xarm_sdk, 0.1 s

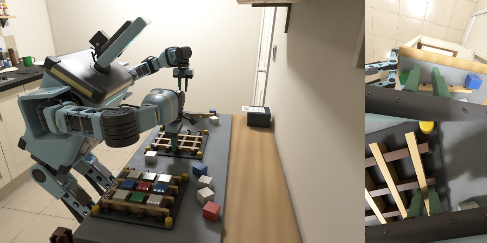R 460 -76 896, 0 1 -100, 1 -100 -1, 11. L 381 437 992, -2 1 -100, 100 0 -2, 24. Base. Camera 691 -970 1406, -20 90 -39, 98 22 0
right.set_servo_cartesian([459.8, -75.6, 896.4, -179.5, -0.2, 0.4])
right.set_gripper_position(86)
left.set_servo_cartesian([381.2, 436.5, 992.2, -178.9, -0.4, 90.2])
left.set_gripper_position(186)
base.move(0.0, 0.0, 0.0)

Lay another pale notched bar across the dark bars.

right.set_servo_cartesian([459.7, -75.6, 894.4, -179.5, -0.2, 0.4])
right.set_gripper_position(1)
left.set_servo_cartesian([381.3, 436.5, 992.2, -178.8, -0.3, 90.2])
base.move(-0.1, 0.0, 0.0)
